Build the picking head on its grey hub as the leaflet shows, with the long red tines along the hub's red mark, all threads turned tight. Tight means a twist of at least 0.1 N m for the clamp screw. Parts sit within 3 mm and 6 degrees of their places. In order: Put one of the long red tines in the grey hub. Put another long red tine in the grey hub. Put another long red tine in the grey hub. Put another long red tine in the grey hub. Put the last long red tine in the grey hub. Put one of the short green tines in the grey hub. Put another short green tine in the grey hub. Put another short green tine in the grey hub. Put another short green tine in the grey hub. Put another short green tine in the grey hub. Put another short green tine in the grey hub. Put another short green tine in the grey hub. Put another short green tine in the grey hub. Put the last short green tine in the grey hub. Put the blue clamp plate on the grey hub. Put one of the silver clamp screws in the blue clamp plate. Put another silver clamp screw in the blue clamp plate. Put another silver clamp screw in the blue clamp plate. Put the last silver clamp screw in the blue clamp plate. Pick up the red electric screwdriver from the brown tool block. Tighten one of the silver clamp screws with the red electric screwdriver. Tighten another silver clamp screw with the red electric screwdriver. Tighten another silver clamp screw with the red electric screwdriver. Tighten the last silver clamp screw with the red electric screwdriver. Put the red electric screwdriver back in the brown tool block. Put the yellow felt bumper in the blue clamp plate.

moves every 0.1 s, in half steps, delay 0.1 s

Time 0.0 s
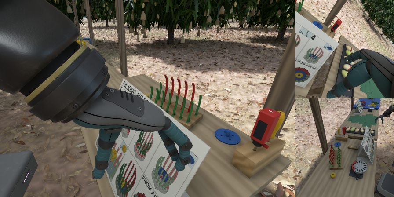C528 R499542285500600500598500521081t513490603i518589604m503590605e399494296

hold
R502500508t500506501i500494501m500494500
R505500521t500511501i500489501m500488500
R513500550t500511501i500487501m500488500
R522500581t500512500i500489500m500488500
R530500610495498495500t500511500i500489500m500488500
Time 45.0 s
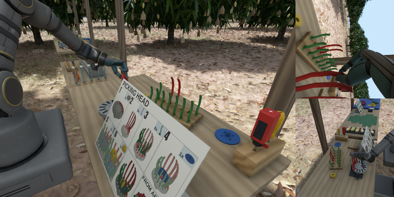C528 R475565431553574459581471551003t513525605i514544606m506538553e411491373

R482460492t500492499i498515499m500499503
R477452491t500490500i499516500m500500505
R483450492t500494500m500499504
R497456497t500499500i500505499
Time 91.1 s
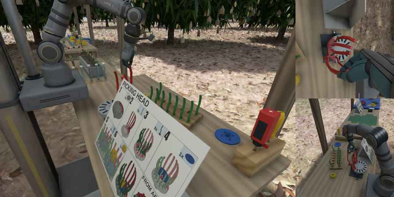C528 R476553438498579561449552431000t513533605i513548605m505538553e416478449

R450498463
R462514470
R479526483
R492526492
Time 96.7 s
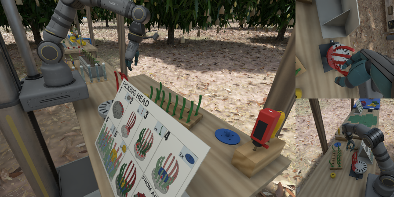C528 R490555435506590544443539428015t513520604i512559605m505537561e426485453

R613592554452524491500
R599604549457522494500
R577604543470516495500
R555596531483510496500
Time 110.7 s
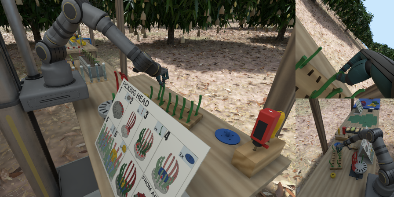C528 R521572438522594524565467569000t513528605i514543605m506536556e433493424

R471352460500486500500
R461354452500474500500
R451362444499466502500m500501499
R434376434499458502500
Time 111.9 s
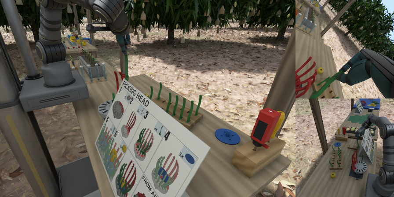C528 R474534410503595531509469594000t513528605i514543605m506538554e415482420

R402592562502452501500
R423602589500454502500
R439604602500460500500
R457598601500470500500
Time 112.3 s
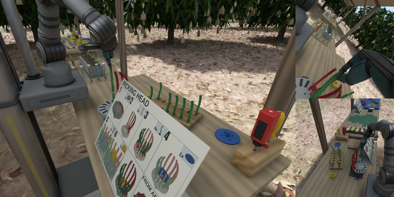C528 R459550422495595531485468593000t513528605i514543605m506538554e412479424

R470588592500480500500t502510497i500496498
R481574573
R489562554
R494550533
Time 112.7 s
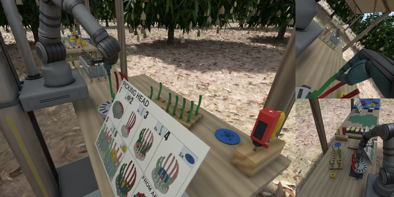C528 R454564436492595531476468592000t513528605i514543605m506538554e413479426

R498540517
R500524506
hold
R502502500
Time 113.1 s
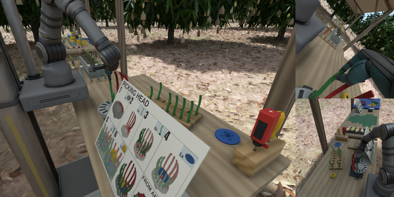C528 R454570438492595531476468592000t513528605i514543605m506538554e415481425

hold
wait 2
R502502501
R502506501
R502508501
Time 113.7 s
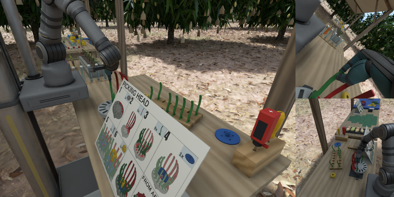C528 R454570438492595531476468592000t513528605i514543605m506538554e416481425

R500508500
R500510500
R500514502498502500500
R501516504
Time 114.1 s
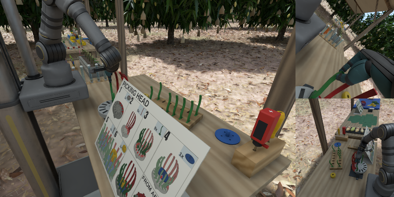C528 R454572438492595531476468592000t513528605i514543605m506538554e417481425

R501518506496500501500
R501518504496500501500
R501512504
R500506502
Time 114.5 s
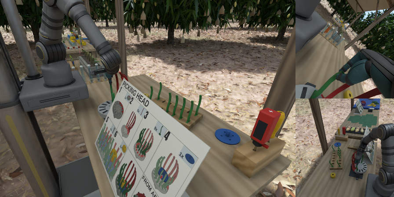C528 R454575439492595529477470592000t513528605i514543605m506538554e418482424

hold
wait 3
Rt501505499i500498500
R502498500t500499500i500501500
hold
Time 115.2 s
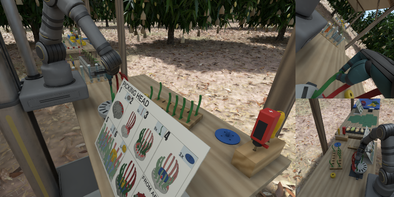C528 R454575439492595529477470593001t513528605i514545606m506538554e418482424

R502494500t500498500i500501500
R503482495t500498500
R504466491t500497500i499502501
R506446482t500493500i499511500m500499503
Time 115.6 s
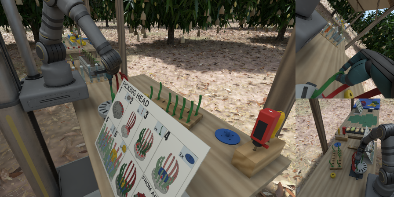C528 R454574438492595529477470593004t513525605i514546606m506538554e417481425

R510430473t500491500i499513500m500499506
R526412463500502500500t500495500i499511499m500498504
R545404456500506500500t500499499i500506499m500500505
R573416463500520500500t500502500
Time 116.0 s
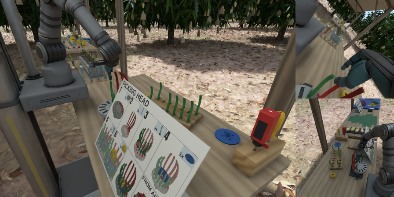C528 R457561434492595529478470593016t513518605i513558606m506536558e413479426

R597438478502536501500
R623464498502556500500t500501500m499500502
R640484516504570499500i500499500
R648504533501580498500
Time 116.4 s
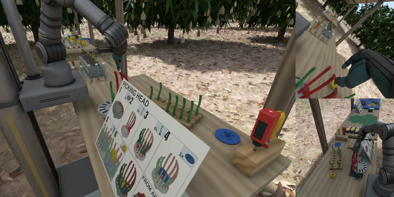C528 R474551430498595530499470595015t513520605i513559605m505536562e416481425

R648518547503584497500
R643534561501584498500
R632546574501580498500
R613562587501566498500
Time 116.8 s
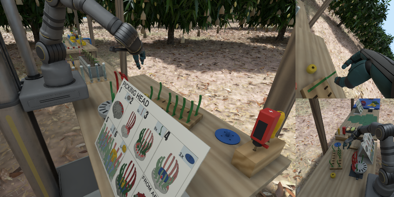C528 R499554438513595528543469585015t513520604i513559605m505536562e420483427

R593576598501548498500
R568590607500528498500
R548596610
R529594598
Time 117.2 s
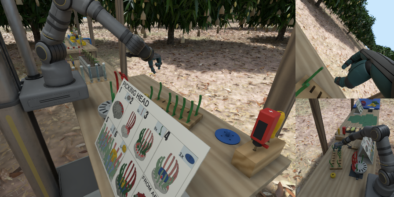C528 R515567454521595525563468570015t513520604i513559605m505536562e428487431

R515586577
R508572549
R507556529
R505534513
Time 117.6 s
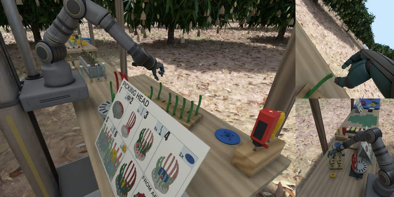C528 R518581467522595524564468570015t513520604i513559605m505536562e435494431

hold
hold
hold
hold
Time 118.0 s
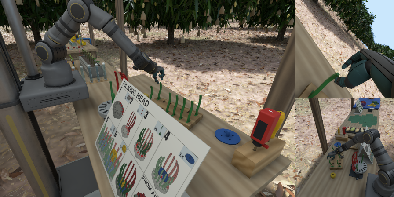C528 R518584468522595524564468570015t513520604i513559605m505536562e436495431

hold
R502508501500502500500t500505500i500496500
R505516503500504500500
R505524505i500495500
R505524505t500504500i500495500
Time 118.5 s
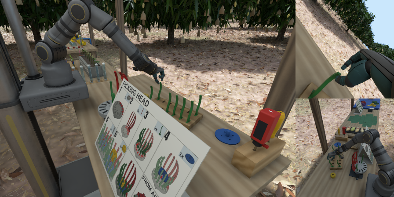C528 R519586468522595523565468569009t513524604i513555605m505536562e437496431

R505522505t500504500i500495500
R503516503t500504500i500495500
Rt500504500i500495500
Rt500504500i501495500
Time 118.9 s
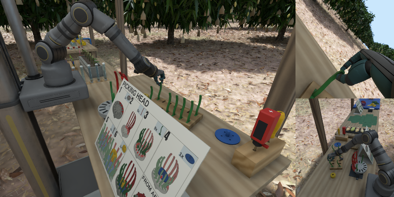C528 R519589469522595523565468569001t513529604i513549606m505536562e439499430

Rt500504500i501495500
R502496500t500501500i500498500
R502486500t500504499i500494498m500500499
R502470500t500507497i501492496m501500497
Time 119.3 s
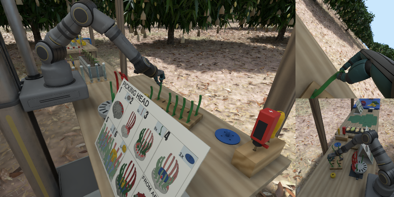C528 R520589469522595523565468569000t513530605i513547606m505536562e439498431

R500450498i501493497
R500434494t501510497i501492497m500500497
R499412480t501509498i501492498m500500497
R499394463
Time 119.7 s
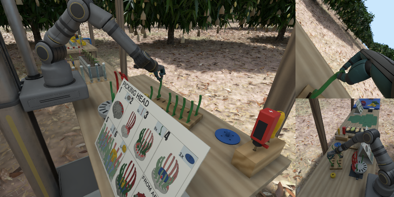C528 R520578468522595523565468569000t513531604i514546605m505536558e434493432

R493378446m500500497
R486370436
R474370428
R464374424500496502500m500501498
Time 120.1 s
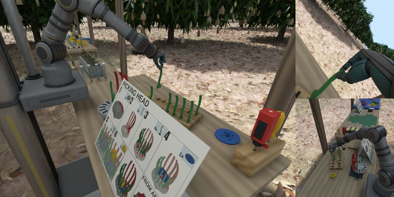C528 R517557458523595523565468569000t513531605i513546606m505536556e424484433

R449382422500486502500
R439390421500472500500
R422402421500456500500
R412414419500440502500
